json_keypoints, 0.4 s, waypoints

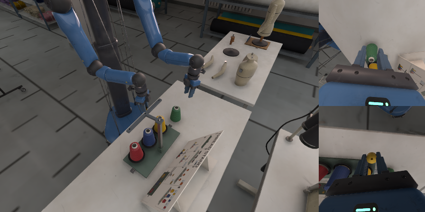R 450 -5 110, 6 4 -100, -59 81 0, 27. L 557 255 183, -1 -9 -100, 100 -9 0, 34. Base. Camera 1089 -301 884, -57 36 -74, 55 84 -1
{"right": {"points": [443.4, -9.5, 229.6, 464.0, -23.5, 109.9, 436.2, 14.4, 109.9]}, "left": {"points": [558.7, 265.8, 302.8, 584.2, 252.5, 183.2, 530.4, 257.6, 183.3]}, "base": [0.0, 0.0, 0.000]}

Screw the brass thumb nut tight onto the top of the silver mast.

{"right": {"points": [432.8, -18.2, 329.4, 459.6, -15.5, 211.1, 433.3, 9.5, 211.3]}, "left": {"points": [558.9, 265.9, 302.8, 584.5, 252.6, 183.3, 530.7, 257.7, 183.4]}, "base": [-0.1, 0.1, 0.000]}
